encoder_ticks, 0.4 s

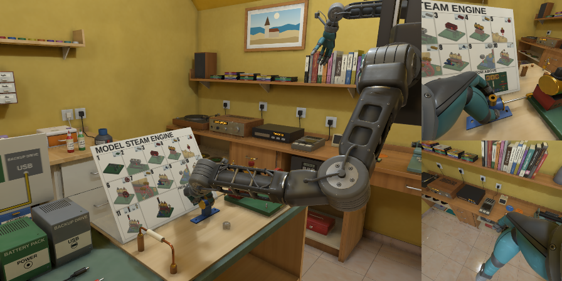R joints 2 135 11 105 -66 78 -61, 492 -417 559, 36 33 -87, 4 -94 -34, 96, tips 15 -12 123, 21 106 124, 4 106 125, -13 107 122. L joints -5 41 7 85 82 -55 -12, 497 411 64, -1 -57 -82, -100 1 0, 21, tips 15 -28 124, 23 -65 125, 5 -64 125, -10 -40 60. Torso joints 595. Base. Camera -122 1103 503, 64 -73 -24, -75 -66 1
2066,3587,2178,3237,1296,2930,1356,96,15,-12,123,21,106,124,4,106,125,-13,107,122,1996,2513,2124,3015,2983,1418,1916,21,15,-28,124,23,-65,125,5,-64,125,-10,-40,60,595,0,0,2048

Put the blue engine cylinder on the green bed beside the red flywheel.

2066,3588,2178,3237,1296,2930,1356,96,15,-12,123,21,106,124,4,106,125,-13,107,122,1985,2535,2140,3057,2980,1403,1958,6,18,-57,112,21,-49,120,5,-49,118,-10,-41,57,595,0,0,2048
